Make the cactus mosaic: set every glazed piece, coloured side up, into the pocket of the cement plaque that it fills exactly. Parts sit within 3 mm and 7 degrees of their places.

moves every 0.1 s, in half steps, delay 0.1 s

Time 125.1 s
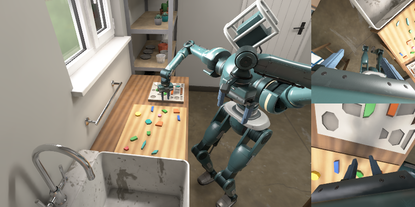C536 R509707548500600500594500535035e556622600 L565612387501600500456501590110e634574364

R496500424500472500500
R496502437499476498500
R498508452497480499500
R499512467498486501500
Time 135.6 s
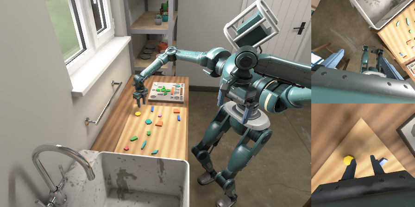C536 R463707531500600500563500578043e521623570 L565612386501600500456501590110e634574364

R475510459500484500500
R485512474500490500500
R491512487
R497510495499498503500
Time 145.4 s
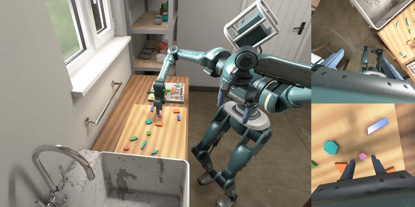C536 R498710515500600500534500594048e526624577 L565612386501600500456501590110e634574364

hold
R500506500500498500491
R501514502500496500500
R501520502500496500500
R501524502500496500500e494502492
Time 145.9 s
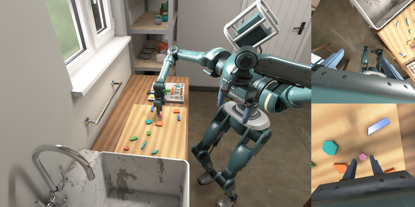C536 R498712515500600500532500595039e526625577 L565612386501600500456501590110e634574364

R500524500e494502492
R500520500e494502492
R500516500e499506498
R500508500e498506496
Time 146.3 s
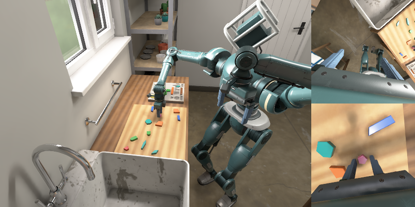C536 R498717515500600500531500595039e525625575 L565612386501600500456501590110e634575364

R500504500e500500500
Re501500502
R500500500
hold
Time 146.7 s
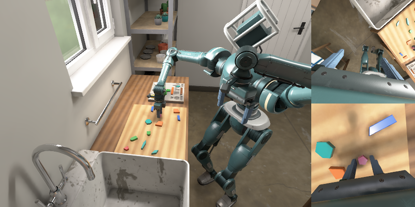C536 R498717515500600500531500595039e525626575 L565612386501600500456501590110e634574364

R500500500500500500461
hold
hold
hold
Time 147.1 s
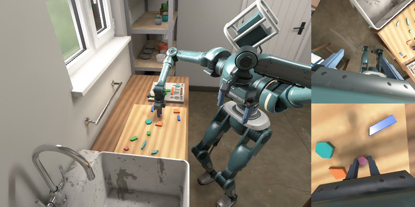C536 R498717515500600500531500595027e525626575 L565612386501600500456501590110e634574364

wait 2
R500498500
R500488500
R501476502
R500464509500498500500
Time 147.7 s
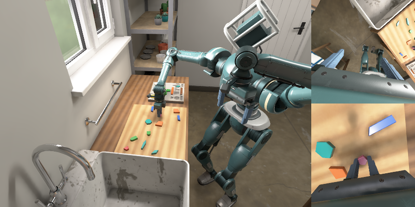C536 R498717515500600500531500595026e525626575 L565612386501600500456501590110e634574364

R496458520500496500500
R494458538500494500500
R492464560500492500500
R488478580500488500500
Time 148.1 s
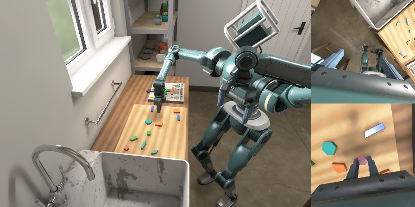C536 R497708520500600500528500596026e529623581 L565612386501600500456501590110e634574364

R486490594500484500500
R485496601500482500500
R486500607500482500500
R484500608500482500500
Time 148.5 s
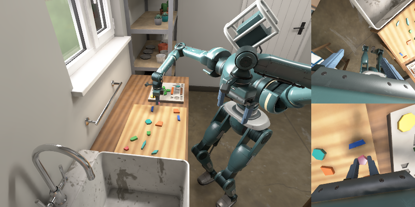C536 R494705539500600500518500598026e541623591 L565612386501600500456501590110e634574364

R483500609502482499500
R484500608502482499500
R486500607500482500500e535504516
R485500605500484500500e531504514
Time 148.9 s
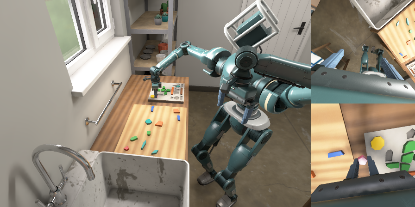C536 R491705560501600500506500600026e551622598 L565612387501600500456500590110e634574364

R485500605501482502500e521504507
R485500601501482502500e516500505
R487500591500484500500e505502502
R488500575502488499500
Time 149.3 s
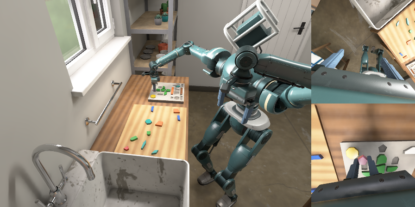C536 R487705585500600500491500600026e556623600 L565612387501600500456501590110e634574364

R491502558502490499500
R495506540
R498508528501496502500
R498510514
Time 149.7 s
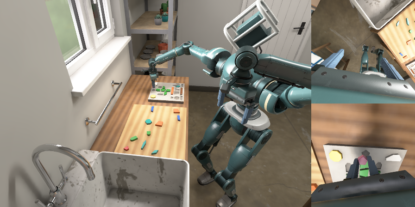C536 R485705599501600500484500599026e555623599 L565612386501600500456501590110e634575364

R498510505500498500500
R498508501
hold
R500502500
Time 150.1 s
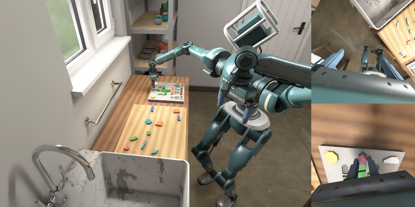C536 R485707601500600500483500599026e555623599 L565612386501600500456501590110e634575364

hold
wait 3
R502506499
R502514499
R500520500
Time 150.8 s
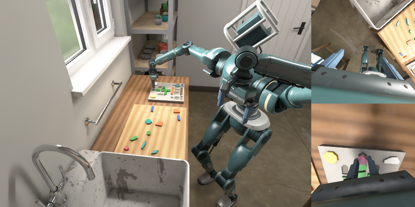C536 R485708601500600500483500599026e554623599 L565612386501600500456501590110e634575364

R500522500
R500518500
R500512500
R499510498
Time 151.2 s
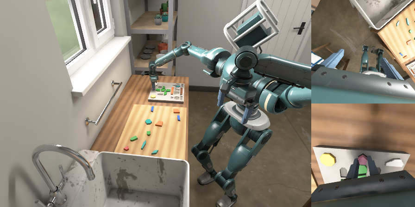C536 R485713601500600500483500599026e552623598 L565612386501600500456501590110e634575364

R500510500
R500508500
R500506500
R500504500
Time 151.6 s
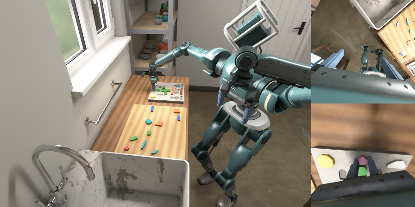C536 R485715601500600500483500599026e551623597 L565612386501600500456501590110e634575364

hold
hold
R500504500500500500510
hold
R500502500
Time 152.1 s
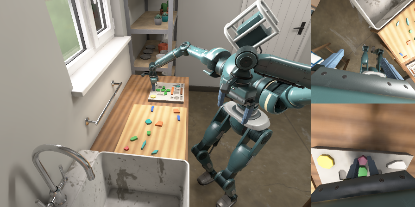C536 R485715601500600500483500599029e551623597 L565612386501600500456501590110e634575364

hold
R500494500
R500484500
R500470496
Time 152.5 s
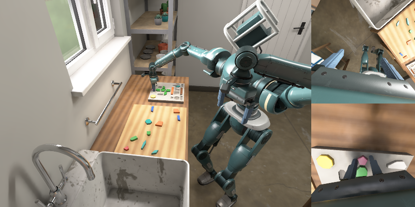C536 R485715601500600500483500599036e551623597 L565612386501600500456501590110e634575364

R500460487500496500500
R498464470500490500500
R496480451500484500500
R495494431499478498500
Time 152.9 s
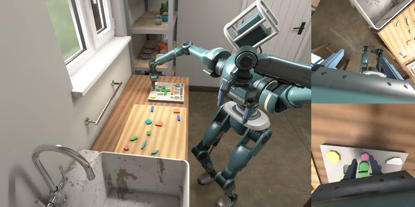C536 R485707597500600500479500598036e555623599 L565612387501600500456501590110e634575364

R494500411499474498500
R495500400500470500500
R494500394500468500500
R494500394500466500500
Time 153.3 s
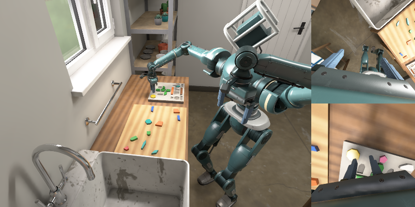C536 R484707579500600500461500592036e551623598 L565612386501600500456501590110e634575364

R493502392500466500500
R494500389497466499500e451494468 Le502500499
R495500391497466499500
R491498393500466500500
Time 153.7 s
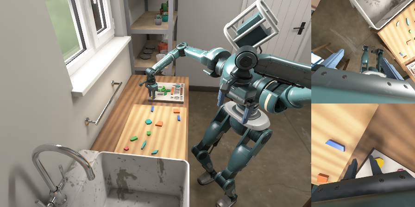C536 R483707556500600500439500579036e542623592 L565612387501600500456501590110e634574364

R496502393500466500500
R496500393498468501500
R495500391498466501500
R493500392500466500500
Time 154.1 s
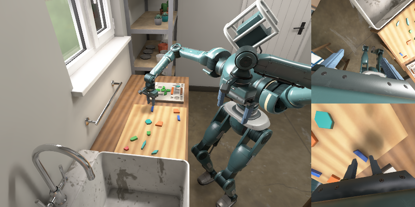C536 R482706532500600500421500561036e530622582 L565612387501600500456501590110e634574364

R493502392499466498500
R493500392499466498500
R493500392500466500500e454496416
R493500392498468501500
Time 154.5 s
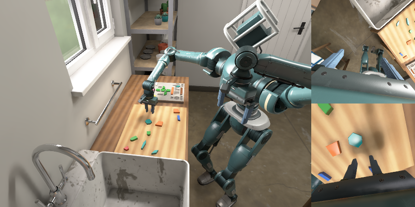C536 R481707508501600500408501538036e519623566 L565612387501600500456501590110e634574364

R493500392498468501500
R495500400500468500500
R497500408500470500500
R497502421498476501500
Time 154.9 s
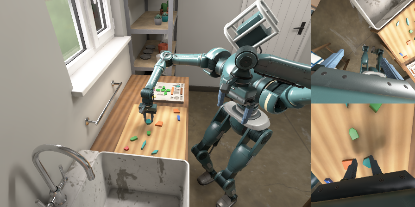C536 R479707485501600501401500515036e511624547 L565612386501600500456501590110e634574364

R496508442498482501500
R497510459500488500500
R499512476500492500500
R498510487
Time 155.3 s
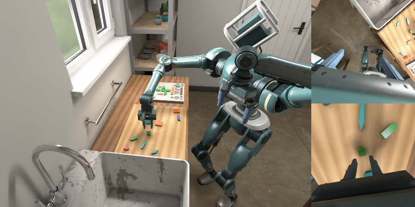C536 R479708471500600500400500500036e509626534 L565612387501600500456501590110e634574364

R498508496
hold
hold
hold
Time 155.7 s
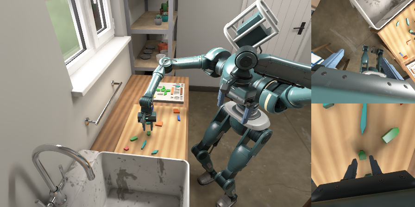C536 R479710470500600500400500498036e509627533 L565612387501600500456501590110e634574364

hold
R502506499
R504514498
R504520500
R502524499500502500500
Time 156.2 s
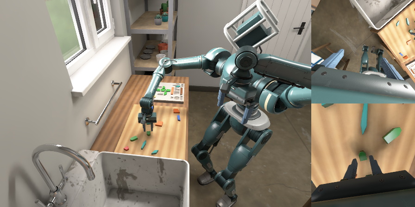C536 R479712470500600500400500498036e509628532 L565612386501600500456501590110e634575364

R500524500
R500522500
R500514500
R500508500
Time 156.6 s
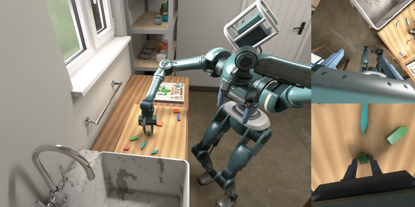C536 R479716470501600500400501499036e510631531 L565612386501600500456501590110e634574364

R500504500
hold
hold
R500500500500500500464
hold
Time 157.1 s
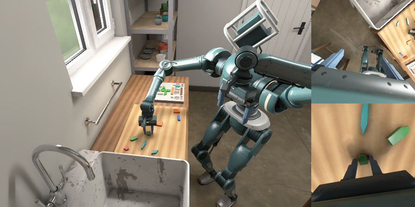C536 R479717470500600500400500499036e510631531 L565612386501600500456501590110e634574364

hold
hold
R500498500
R500488500
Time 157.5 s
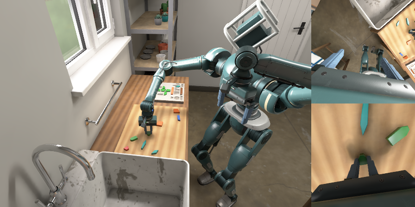C536 R479717470500600500400500499023e510631531 L565612386501600500456501590110e634574364

R501476502
R502464508500502500500
R501458520500508500500
R506458539500514500500
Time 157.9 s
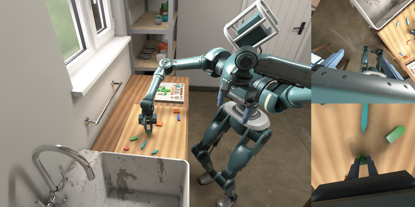C536 R480714470500600500400500499023e510629533 L565612386501600500456501590110e634574364

R509464558500520500500
R511480577500526500500e513476576
R514494591500532500500e518480582
R517500601502536499500 Le501494502
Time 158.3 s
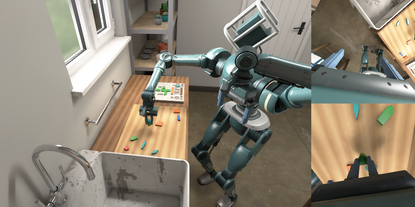C536 R481705482500600500401500514023e511623546 L565612386501600500456500590110e634575364

R516498604502536499500
R515500606500536500500
R516502608500536500500
R515500606502536499500
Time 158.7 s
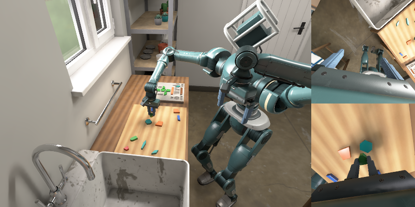C536 R485705505500600500409500541023e519621566 L565612387501600500456500590110e634574364

R517498606502538499500
R517500606500538500500
R517500606500536500500
R517500606502536499500
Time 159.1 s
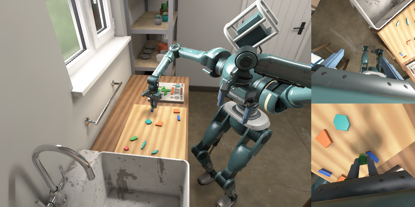C536 R488705528500600500424500565023e531621583 L565612386501600500456500590110e634574364

R516500604502536499500
R515500606500536500500
R515500606500536500500
R517500606502538499500
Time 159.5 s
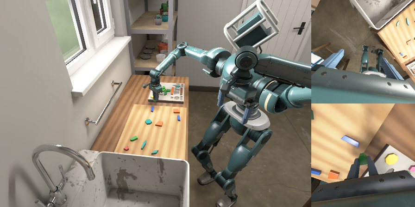C536 R491705551500600500444500583023e547623595 L565612386501600500456500590110e634574364

R517500606502538499500
R515500606500536500500e560510522
R515500606500536500500e552510519
R517500606500536500500
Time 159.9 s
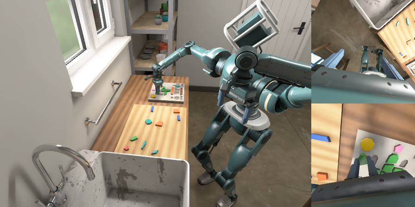C536 R495705575500600500469500595023e560624601 L565612386501600500456500590110e634574364

R516500604502536499500
R515498598503534501500
R513498589503530501500
R510500575500526500500e517506503
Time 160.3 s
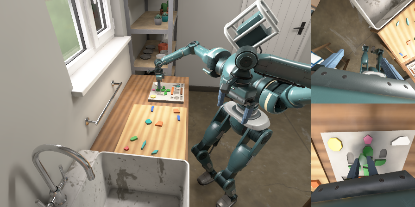C536 R497705594500600500493501600023e568624604 L565612386501600500456501590110e634574364

R509502558500520500500
R506506539502514499500
R504510527502510499500
R502510513
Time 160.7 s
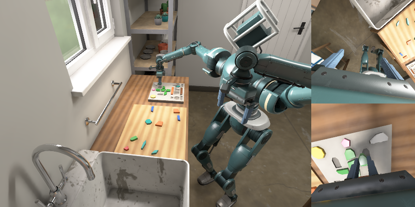C536 R500706610500600500512500599023e570625604 L565612387501600500456501590110e634574364

R501508506
R499506503
R500506500
hold
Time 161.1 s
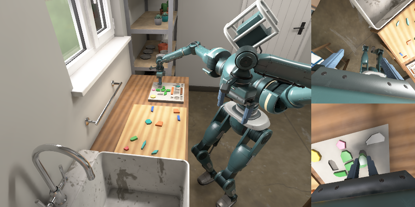C536 R500708612500600500514500599023e570625604 L565612386501600500456501590110e634574364

hold
hold
R500500500
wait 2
R500506500
R498512501
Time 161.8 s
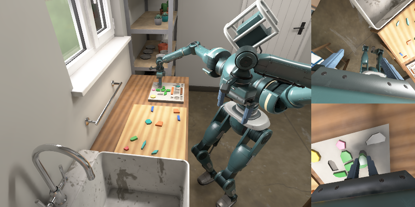C536 R500708612500600500514500599023e569625604 L565612386501600500456501590110e634574364

R498516501
R500518500
R500516500
R500512500
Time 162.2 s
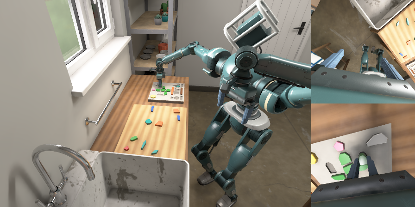C536 R500712612501600500514500599023e568625604 L565612387501600500456501590110e634574364

R500510500
R500508500
R500508500
R500508500
